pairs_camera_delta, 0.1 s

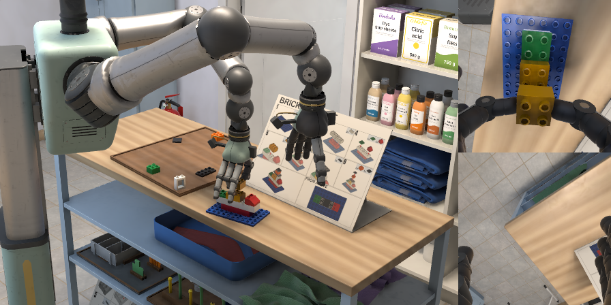R 188 32 1683, -1 92 39, -28 -38 88, 126, tips 0 -75 145, 23 74 147, 0 74 147, -23 74 147. L 26 95 2031, -1 92 40, 53 -33 78, 26, tips 0 22 128, 23 -79 145, 0 -21 130, -23 -79 145. Base. Camera 1835, 1 -92 -39

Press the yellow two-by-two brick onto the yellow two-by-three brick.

R: position x=+0 y=+0 z=+0 rotation rx=+0.0 ry=+0.0 rz=+0.0 | L: position x=+0 y=+0 z=+0 rotation rx=+0.1 ry=+0.0 rz=+0.1 grip=-15 thumb thumb_x=+0 thumb_y=-10 thumb_z=-4 index index_x=+0 index_y=+0 index_z=+0 middle middle_x=+0 middle_y=+15 middle_z=-8 ring ring_x=+0 ring_y=+0 ring_z=+0 | base forward=+0 left=+0 turn_left=+0.0
